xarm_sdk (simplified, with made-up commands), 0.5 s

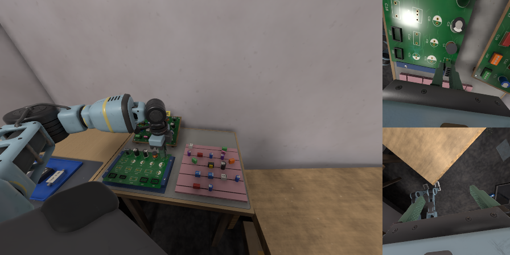R 341 -363 218, 0 0 -100, 0 -100 0, 110. L 463 358 48, 0 0 -100, 91 41 0, 14. Base. Head 32 36. Camera 196 46 471, 69 43 -59, 53 -85 0
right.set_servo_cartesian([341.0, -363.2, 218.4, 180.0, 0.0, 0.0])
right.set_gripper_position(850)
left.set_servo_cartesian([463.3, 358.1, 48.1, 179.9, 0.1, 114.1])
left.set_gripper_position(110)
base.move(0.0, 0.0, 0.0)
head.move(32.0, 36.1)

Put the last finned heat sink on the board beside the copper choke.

left.set_servo_cartesian([464.2, 358.6, 40.9, 179.9, 0.1, 114.1])
left.set_gripper_position(58)
base.move(-0.2, -0.1, 0.0)
head.move(31.9, 36.1)
